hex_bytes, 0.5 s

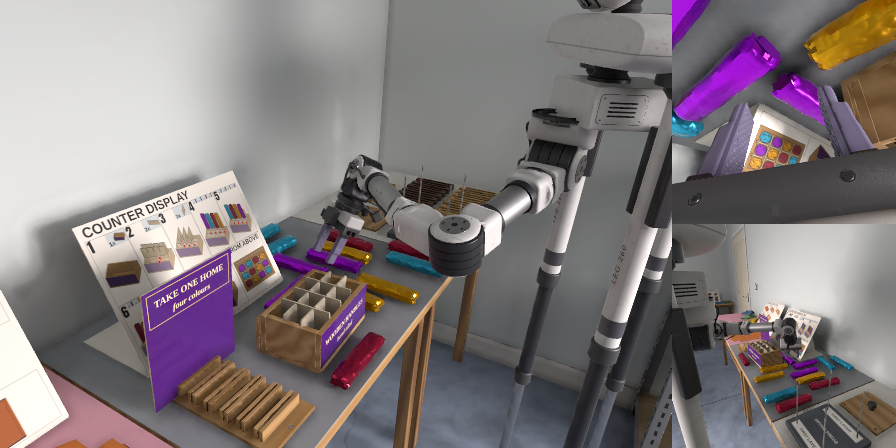R -10 547 1065, -41 90 -16, 50 7 -87, 55. Base. Camera 633, 1 40 91, 100 -3 0

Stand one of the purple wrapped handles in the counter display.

72777D82557C79543A802800800800
